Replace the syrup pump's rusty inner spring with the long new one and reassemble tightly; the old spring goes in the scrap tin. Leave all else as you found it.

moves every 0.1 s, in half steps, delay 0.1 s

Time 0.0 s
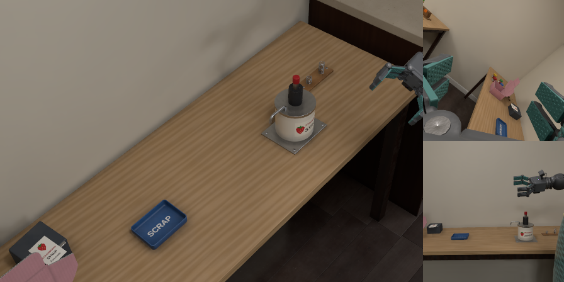C547 R590763519434506425431456557112e705747653

hold
B500500505
B500500517
B500500528
R497502496 B500500527
R499500497 B501500515
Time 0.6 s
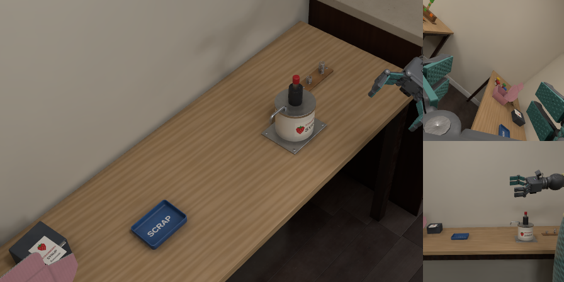C547 R588764510439506421427456553112e694747652

B509500503
B524500499
B539500499
B549500500
B550500500
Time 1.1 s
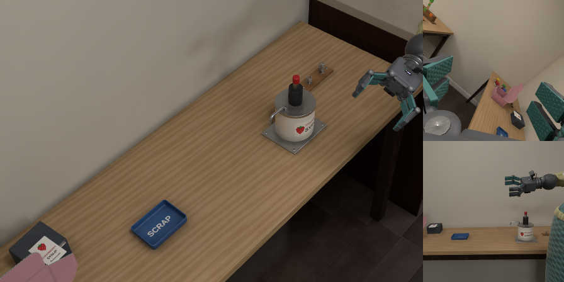C547 R574764516439506421427456553112e679747658

B545500500
B534500500
B519500500
hold
hold
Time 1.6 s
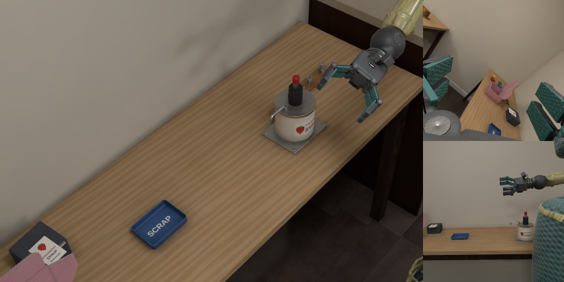C547 R560764522440506421427456552112e666747664

hold
hold
hold
hold
hold
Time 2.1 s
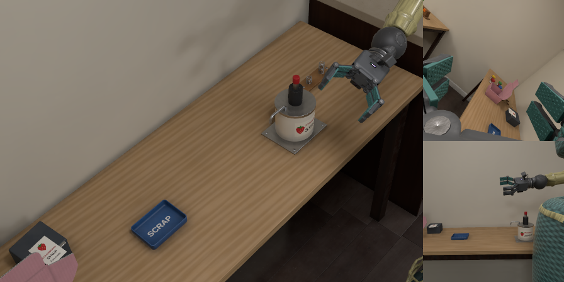C547 R561763522439506421427456552112e666747664

Re496508504
hold
Re492518507
hold
Re491520509
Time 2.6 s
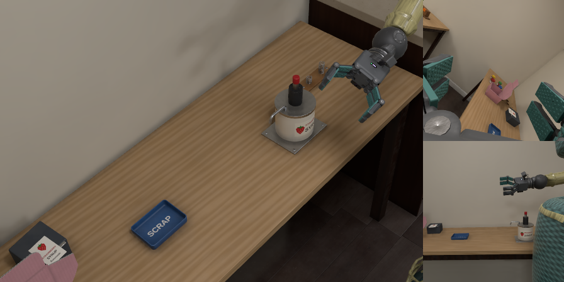C547 R561764522439506421427456553112e665750665

hold
Re489520508
Re488524510
hold
Re488522510
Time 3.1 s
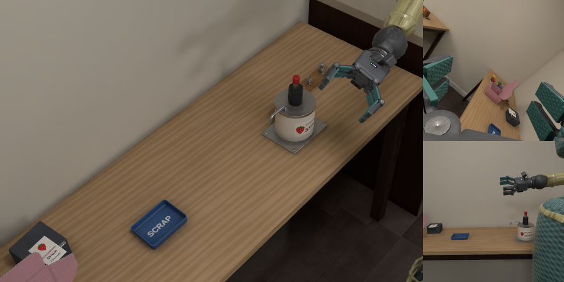C547 R560764522439507421427456553112e662754667

Re484528510
Re484530510
R501498498e484532510
Re484532510
R498502504499502497500e489526508
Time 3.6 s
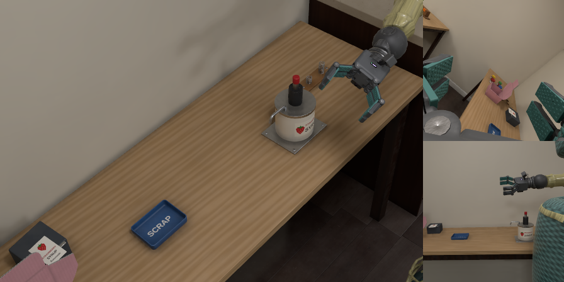C547 R561763522439507421427456552112e658762670

R493512523499510488500e518500504
R490520542500520478500e545470500
R491522549499524470500e555452492
R489522548499526470500e555448487
R487524549501526471500e550450485
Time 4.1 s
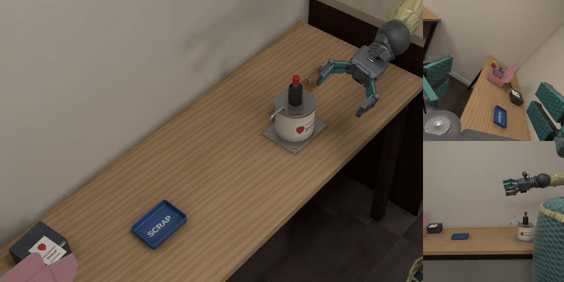C547 R558768533429519432430472565112e668756670

R489524548502526470500e544454484
R489522548502526470500e537460485
R489524548501526471500e529468487
R489524550501526471500e521474488
R489524550502526470500
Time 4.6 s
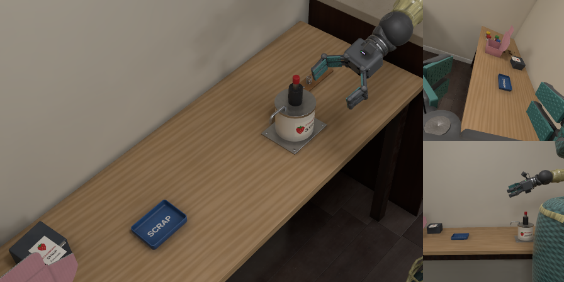C547 R555775546423539449442490581112e677747666

R489524550502526470500
R489522548501524471500
R489522550501526471500
R489524550502526470500
R489524548502526470500
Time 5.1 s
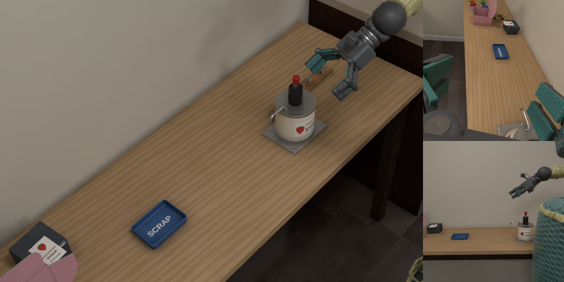C547 R552781560427560467461503592112e679743664

R489524548499526470500
R489522550501526471500
R489522550501524471500
R489524548501524471500
R489524548501526471500
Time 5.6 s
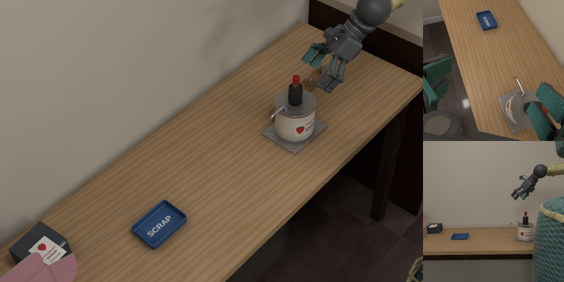C547 R549788574441578482486512598112e676739661

R491522549501526471500
R492522547502524470500
R491522549502524470500
R489524550501526471500
R489522548501526471500
